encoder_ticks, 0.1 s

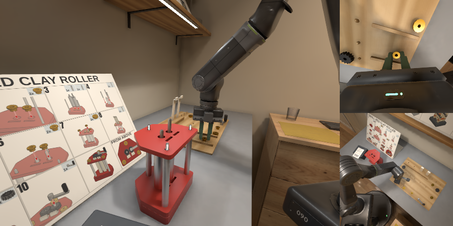R joints 51 40 96 0 44 58, 295 -395 28, 0 0 -100, -95 31 0, 21. Torso joints 424. Base. Camera 561 150 291, -20 -94 -28, -98 19 4
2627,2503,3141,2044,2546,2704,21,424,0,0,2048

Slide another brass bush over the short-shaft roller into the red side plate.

2628,2494,3139,2045,2556,2703,0,424,0,0,2048
